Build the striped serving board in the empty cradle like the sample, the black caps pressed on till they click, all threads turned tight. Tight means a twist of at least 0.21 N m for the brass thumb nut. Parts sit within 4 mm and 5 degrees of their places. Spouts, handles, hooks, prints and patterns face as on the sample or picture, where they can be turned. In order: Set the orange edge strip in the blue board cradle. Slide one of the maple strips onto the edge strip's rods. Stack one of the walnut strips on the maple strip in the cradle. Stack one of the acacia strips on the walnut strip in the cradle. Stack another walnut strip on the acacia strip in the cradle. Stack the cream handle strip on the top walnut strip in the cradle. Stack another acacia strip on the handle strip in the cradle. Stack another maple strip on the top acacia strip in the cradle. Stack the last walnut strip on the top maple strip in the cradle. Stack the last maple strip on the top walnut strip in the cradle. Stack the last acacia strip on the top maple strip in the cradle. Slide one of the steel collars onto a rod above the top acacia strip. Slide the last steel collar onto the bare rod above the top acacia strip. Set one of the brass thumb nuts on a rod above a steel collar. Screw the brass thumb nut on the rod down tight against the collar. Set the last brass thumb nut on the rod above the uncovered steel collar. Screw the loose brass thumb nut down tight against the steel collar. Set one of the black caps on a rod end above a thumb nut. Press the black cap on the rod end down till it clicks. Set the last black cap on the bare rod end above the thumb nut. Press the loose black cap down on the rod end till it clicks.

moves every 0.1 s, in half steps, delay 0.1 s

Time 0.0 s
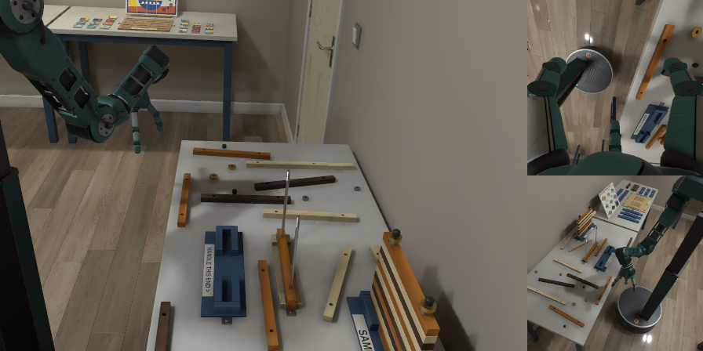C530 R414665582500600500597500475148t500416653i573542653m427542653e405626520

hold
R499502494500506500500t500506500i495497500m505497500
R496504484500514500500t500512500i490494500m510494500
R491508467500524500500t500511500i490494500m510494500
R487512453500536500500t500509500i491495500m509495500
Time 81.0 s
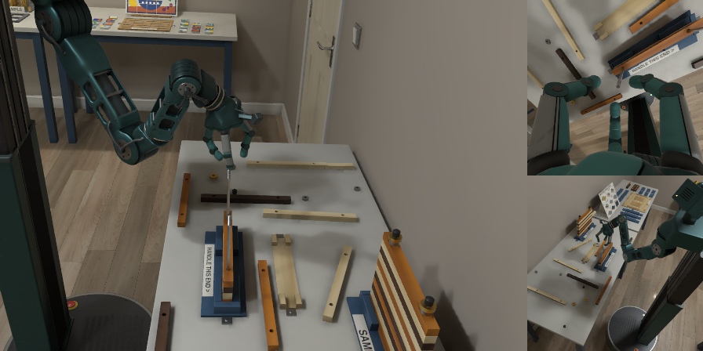C530 R487648527518598507418519445050t500466652i528516652m472516652e427646535

R517554587490464505500
R503572584491462509500
R486584580491462511500
R476590577493464513500
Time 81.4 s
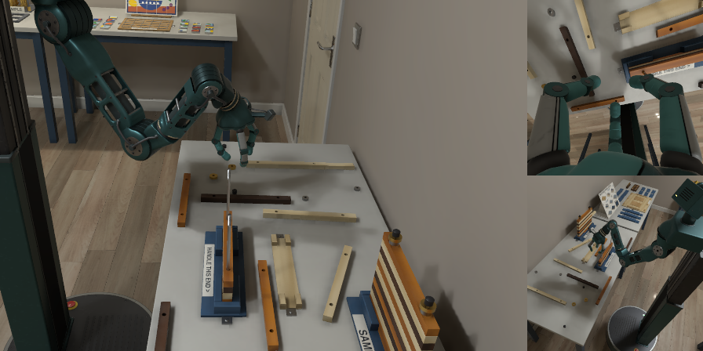C530 R490659546513599503436511424050t500466652i528516652m472516652e427650546

R471594573495466513500
R469594570497466510500
R470588563499468506500
R474580557498472504500
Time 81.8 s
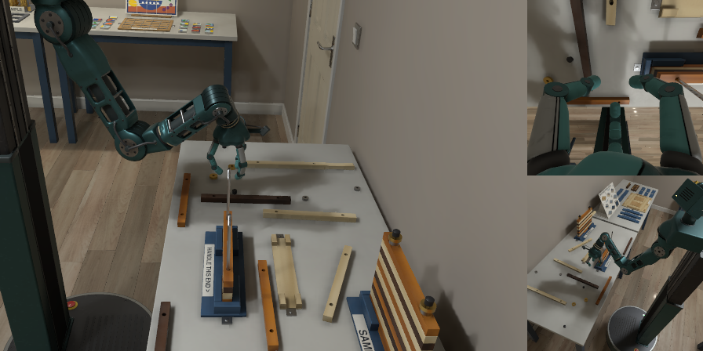C530 R484679563503600501459502409050t500466652i528516652m472516652e419656556

R479568548498478502500
R484554540500482502500
R489538527500488502500
R492524517500492500500
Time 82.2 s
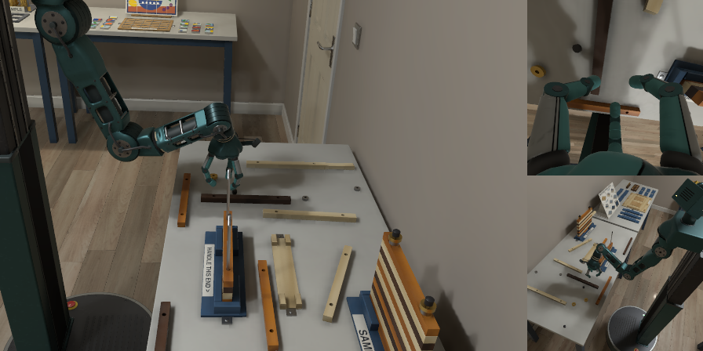C530 R479695574500600500476500403050t500466652i528516652m472516652e413659561

R495512507
R498502502
hold
hold
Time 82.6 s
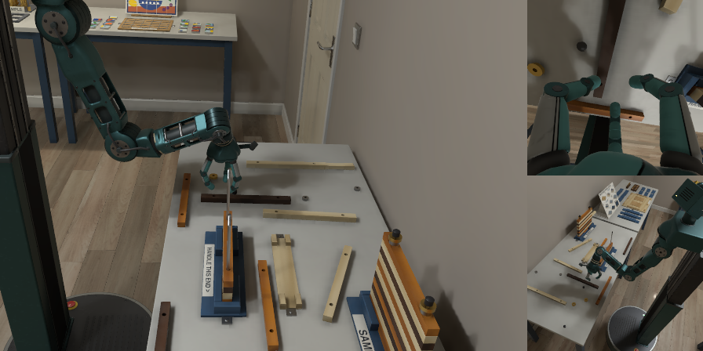C530 R478698576500600500479500402050t500466652i528516652m472516652e411660562

B500500499
B500500489
B500500472
R500500498 B500500455
R502500496 B500500449
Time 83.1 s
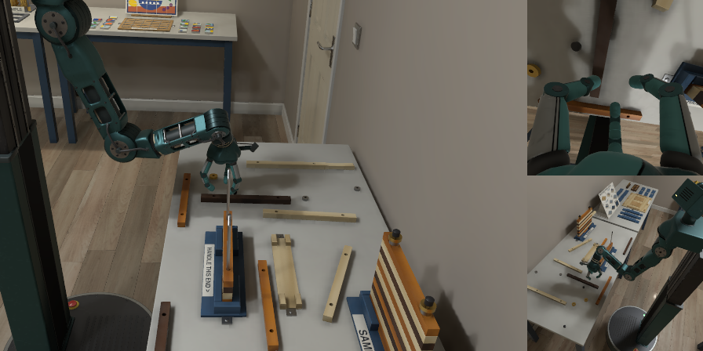C530 R479698572500600499476500403050t500466652i528516652m472516652e411660560

B500500454
B500500468
hold
R498500504
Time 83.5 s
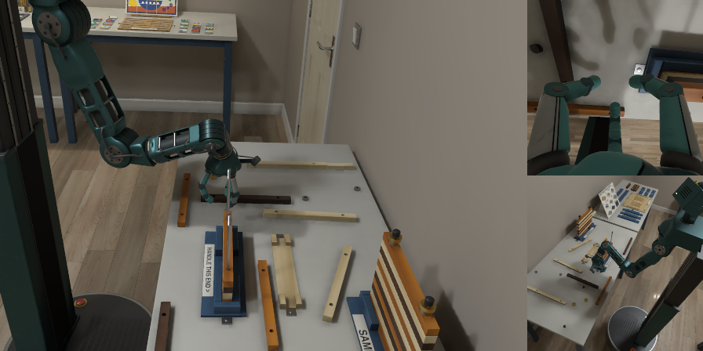C530 R479698554500600500462500407050t500466652i528516652m472516652e411660552

hold
hold
hold
hold
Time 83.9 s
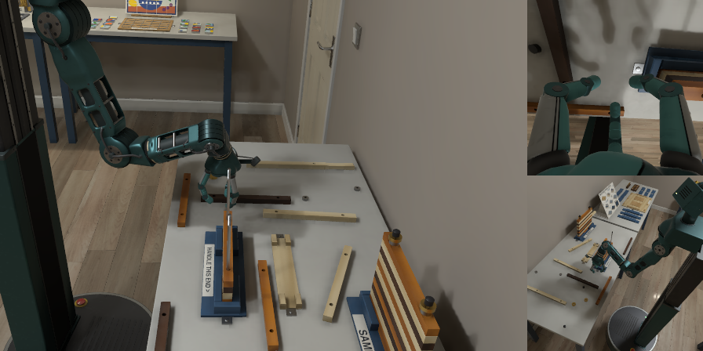C530 R479698556500600500463500407050t500466652i528516652m472516652e411660553

R509496513500494500500
R521492530500486500500
R535486549500478500500
R547482564500472500500
